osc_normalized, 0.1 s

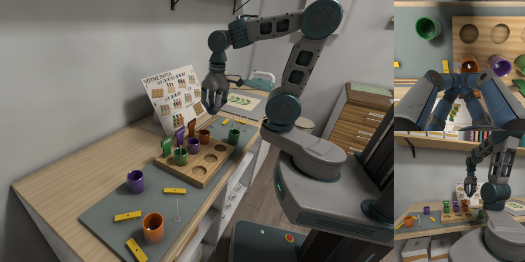R 440 -141 188, 0 0 -100, 90 43 0, 0, tips 0 -7 158, 8 0 157, 0 9 159, -9 0 157. Camera 357 580 520, 17 -84 -52, -97 -23 5

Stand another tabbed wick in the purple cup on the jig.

[0.069, 0.127, 0.006, -0.008, 0.001, -0.002, 1.00, 0.000, 0.000, 0.000, 0.000, 0.000, 0.000, 0.000, 0.000, 0.000, 0.000, 0.000, 0.000]
